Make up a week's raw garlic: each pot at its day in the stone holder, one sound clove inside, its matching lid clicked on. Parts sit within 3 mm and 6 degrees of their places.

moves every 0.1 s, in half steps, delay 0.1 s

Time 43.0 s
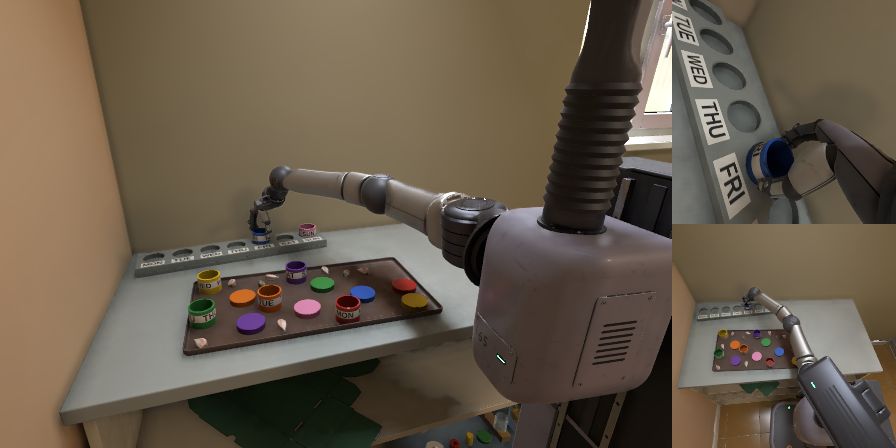C521 R446606506500600499427500569045t512510604i520567605m505567605r492536547e527561449

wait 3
R500498497t501506500i499496500m500497500
Rt500501500i500500501m500499500
Rt500499500i500502500m500502500
R500496497t500497500i500503500m500503500
R502486496t500496500i500504500m500504500
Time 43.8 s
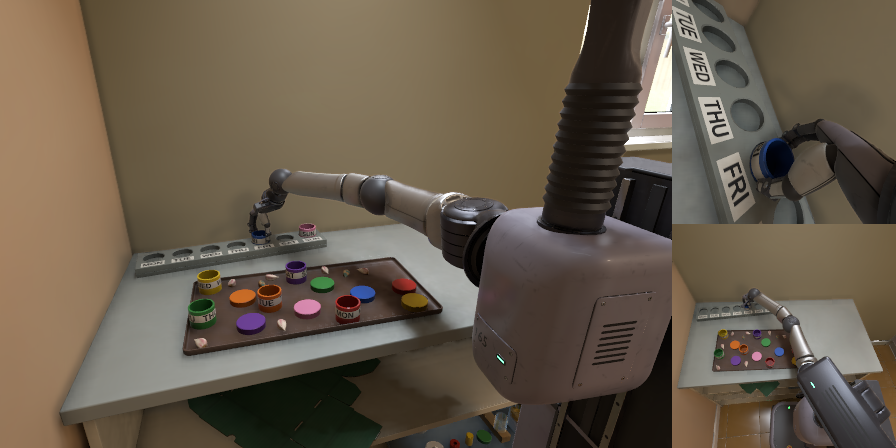C521 R446608506500600500427501569047t513508604i520569606m505568605r492536547e526561449

R502472496t500494500i500506500m500507500r500499502
R503452495t500496500r500498505
R507438489r500498506
R519432469r500499505
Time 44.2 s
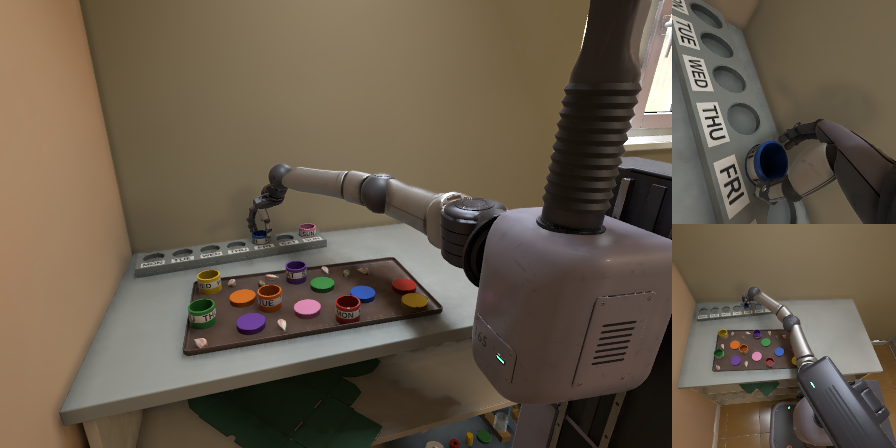C521 R446603505500600499427501569059t513503605i520575605m505575605r492535550e527560450

R534438444r500499504
R552456416
R564474398
R568490387
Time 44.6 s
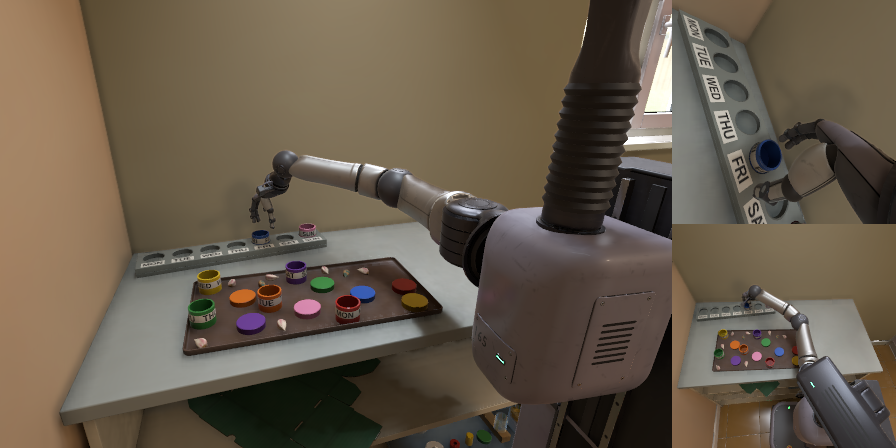C521 R452594496500600500427500569060t513502604i520575605m505575605r492533555e537558453

R570496383e599490510
R570500383e588490506
R570500383e578486501
R568502385
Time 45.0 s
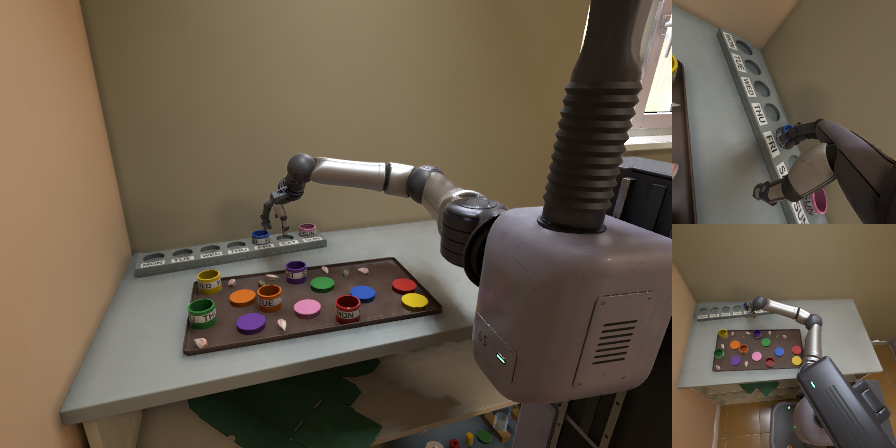C521 R463593478500600500427500569060t513502604i520575605m505575605r492533555e554557456

R564506388
R556520405
R543534423
R529540450
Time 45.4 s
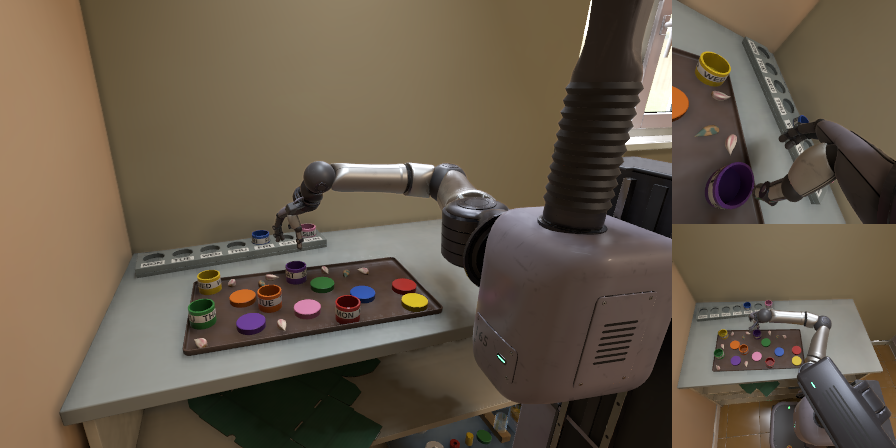C521 R473595461500600500427500569060t513502604i520575605m505575605r492533555e565556456

R516536472
R505524488
hold
hold
